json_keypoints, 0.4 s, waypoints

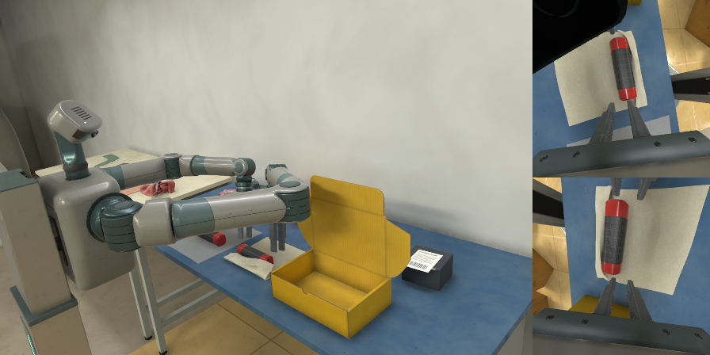R 577 -225 72, -25 -15 -95, 97 -3 -25, 26. L 570 -49 73, -26 -15 -95, -97 3 26, 28. Base. Camera -249 -1208 751, 61 73 -31, 74 -66 -11
{"right": {"points": [608.1, -207.0, 186.4, 555.4, -224.7, 77.6, 599.5, -225.9, 66.0]}, "left": {"points": [600.7, -30.6, 187.3, 546.1, -48.3, 79.1, 593.0, -50.0, 66.7]}, "base": [0.0, 0.0, 0.000]}

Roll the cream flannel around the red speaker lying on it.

{"right": {"points": [601.1, -197.5, 217.2, 561.0, -208.6, 101.8, 611.4, -208.8, 95.5]}, "left": {"points": [606.4, -19.8, 221.4, 555.1, -34.3, 110.5, 608.4, -35.3, 99.3]}}
